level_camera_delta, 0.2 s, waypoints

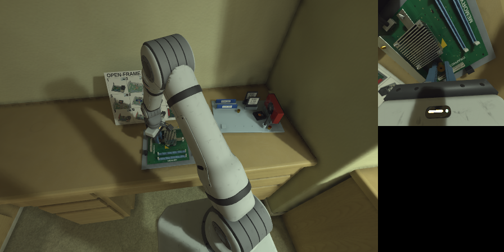R -160 725 509, 0 100 -1, -40 0 -92, 18. Camera 778, 0 77 64, 100 0 0

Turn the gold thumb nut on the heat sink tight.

R500499500501505500496
